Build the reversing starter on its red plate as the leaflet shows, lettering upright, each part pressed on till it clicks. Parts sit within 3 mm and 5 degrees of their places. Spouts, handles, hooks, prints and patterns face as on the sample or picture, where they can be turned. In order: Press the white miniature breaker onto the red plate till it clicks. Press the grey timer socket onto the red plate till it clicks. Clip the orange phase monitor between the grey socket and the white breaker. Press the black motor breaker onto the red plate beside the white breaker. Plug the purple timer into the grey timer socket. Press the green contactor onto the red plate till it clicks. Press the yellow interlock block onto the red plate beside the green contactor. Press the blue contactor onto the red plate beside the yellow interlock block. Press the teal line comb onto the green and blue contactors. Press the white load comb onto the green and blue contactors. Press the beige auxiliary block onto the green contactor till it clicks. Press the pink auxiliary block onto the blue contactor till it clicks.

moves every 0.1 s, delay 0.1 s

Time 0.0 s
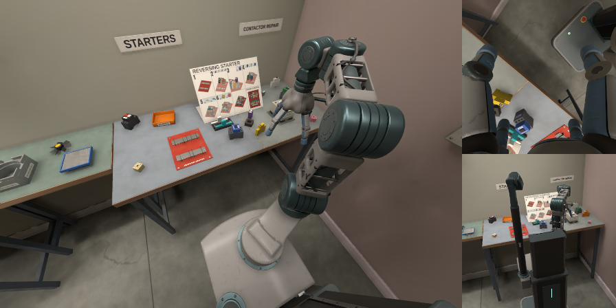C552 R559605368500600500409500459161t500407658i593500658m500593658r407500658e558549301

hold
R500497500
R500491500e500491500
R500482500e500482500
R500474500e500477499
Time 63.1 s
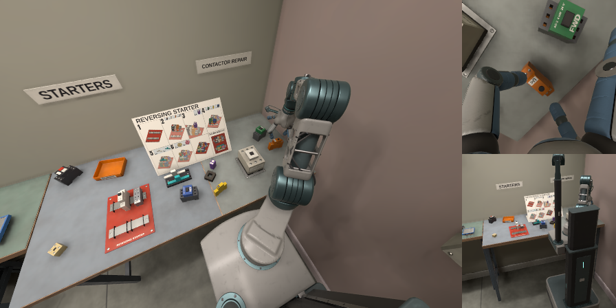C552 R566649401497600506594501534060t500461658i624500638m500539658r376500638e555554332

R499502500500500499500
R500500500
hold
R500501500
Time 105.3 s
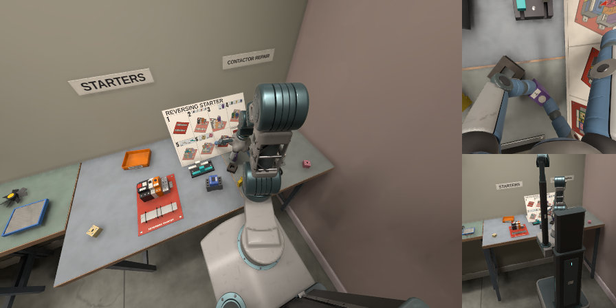C552 R506661376481598510545499589022t500481656i616500645m500522657r385500645e526549317

R496466498499496500500i493500505r507500505
R489461495500493500500i493500505m500461472r507500504
R481461491500490500500i495500503r507500504
R471467486499488500500i499500500r507500504
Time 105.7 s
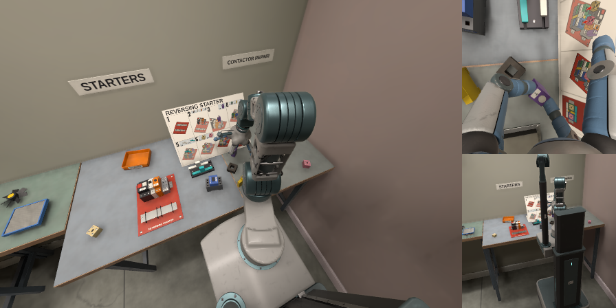C552 R504648376480598510540499592022t500481656i607500651m500521657r393500651e526550307

R463475483499487500500i501500499r507500504
R457486480500487500500i499500501
R454493478500487500500i496500502
R453498476499486500500i497500501
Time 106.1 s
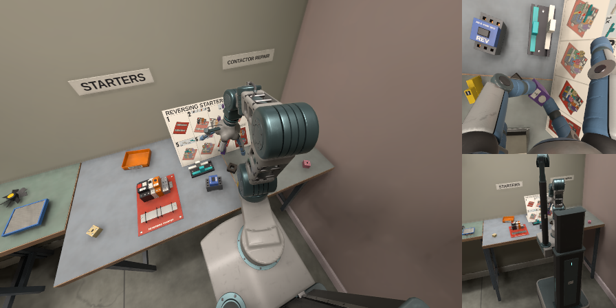C552 R490637368479598506523499597022t500481656i606500652m500521657r401500655e524551300

R453500477499486501500i500500499
R453501477500487501500i498500501
R452500477500487501500i495500503
R452500477500487500500
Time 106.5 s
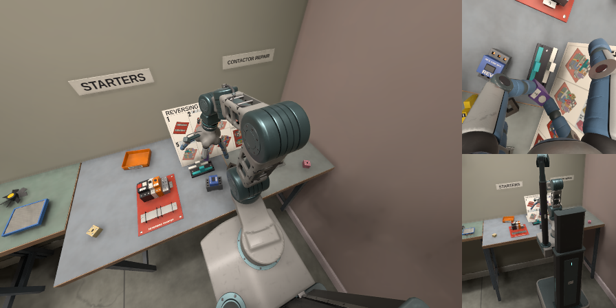C552 R469637358478598501503500600022t500481656i603500653m500521657r402500656e520550300

R453500477500487500500
R453500476500486501500
R453500477500486501500t500524486i500500499
R453500477500487501500
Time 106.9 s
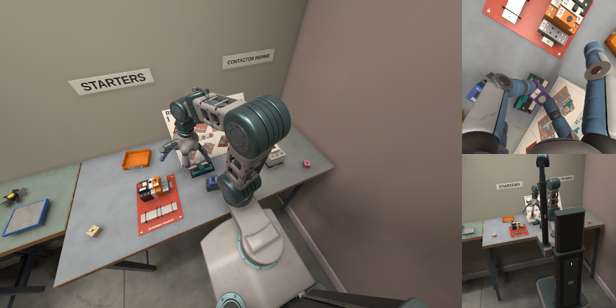C552 R449637348479598497484500599022t500481656i598500656m500521657r402500656e512550304

R453501478500488501500
R457502479500489501500i499500500
R463504482500491500500
R475506488500495500500
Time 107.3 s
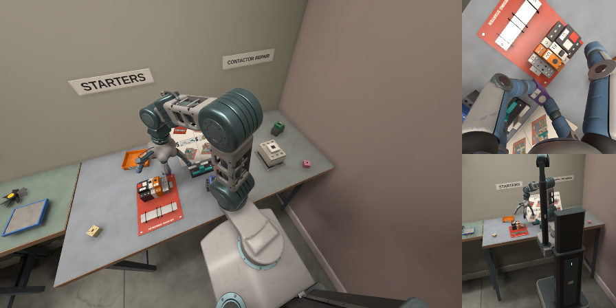C552 R430637338479598493466500594022t500480656i598500655m500521657r402500656e500549307

R487507493500498501500
R496505497
hold
R500500500
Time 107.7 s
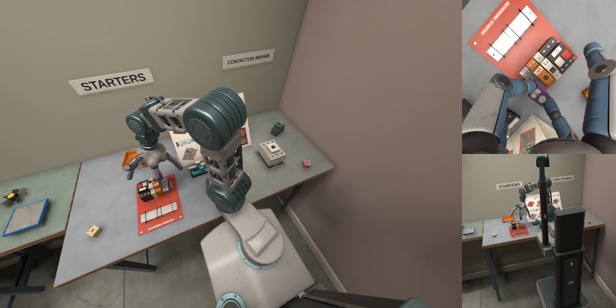C552 R422640334480598492461500592022t500480656i597500655m500521657r402500656e494550308

hold
hold
R501505501
R501511501501499501500
R500519500
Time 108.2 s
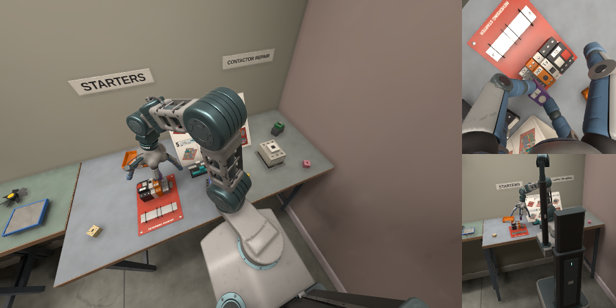C552 R422640334479598492461499592022t500480656i597500655m500521657r402500656e494550308

R500524500m500460471
R500522500
R500516500
R500511500
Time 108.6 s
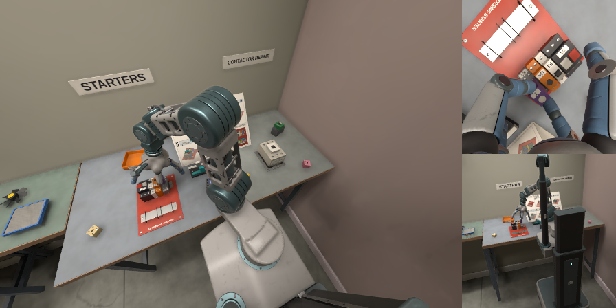C552 R422650334479597492461499592022t500480656i597500655m500521657r402500656e491550310

R500509500
R500508500
R501508500
R501511500
